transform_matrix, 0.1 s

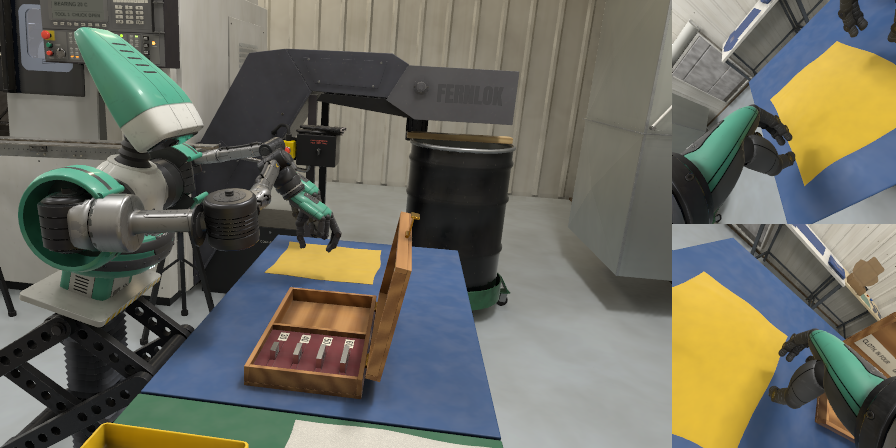R 471 156 934, 0 0 -100, 100 1 0, 50, tips 15 14 124, 24 79 125, 6 79 125, -10 40 66, -22 39 59. L 398 381 932, 0 1 -100, -100 7 0, 17, tips 15 -31 124, 23 -62 126, 7 -63 126, -10 -40 66, -22 -40 59. Base. Camera 676 -1103 1344, -12 96 -27, 99 14 5
right matrix: -0.010 1.000 0.001 0.471 1.000 0.010 0.001 0.156 0.001 0.001 -1.000 0.934; gripper: 0.050; thumb: 0.015 0.014 0.124; index: 0.024 0.079 0.125; middle: 0.006 0.079 0.125; ring: -0.010 0.040 0.066; little: -0.022 0.039 0.059
left matrix: -0.068 -0.998 0.001 0.398 -0.998 0.068 0.011 0.381 -0.011 0.000 -1.000 0.932; gripper: 0.017; thumb: 0.015 -0.031 0.124; index: 0.023 -0.062 0.126; middle: 0.007 -0.063 0.126; ring: -0.010 -0.040 0.066; little: -0.022 -0.040 0.059
base: 0.000 0.000 0.000

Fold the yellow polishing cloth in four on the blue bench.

right matrix: -0.011 1.000 0.001 0.471 1.000 0.011 -0.001 0.159 -0.001 0.001 -1.000 0.934; index: 0.024 0.080 0.125; little: -0.022 0.040 0.059
left matrix: -0.067 -0.998 0.001 0.397 -0.998 0.067 0.009 0.383 -0.009 0.000 -1.000 0.931; little: -0.021 -0.040 0.059
base: 0.000 0.001 0.001
